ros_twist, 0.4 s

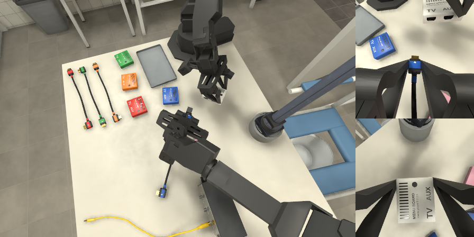R 107 -153 85, -23 41 -88, 75 65 11, 59. L 240 -128 64, -44 -50 -74, -64 75 -13, 20. Camera 361 84 623, -15 -37 -92, -92 40 -1

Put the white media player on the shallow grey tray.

right_twist: {linear: {x: -0.001, y: -0.001, z: 0.000}, angular: {x: 0.00, y: 0.00, z: 0.00}}
right_gripper: {position: 0.054}
left_twist: {linear: {x: -0.019, y: -0.026, z: -0.095}, angular: {x: 0.01, y: -0.36, z: -0.15}}
left_gripper: {position: 0.018}
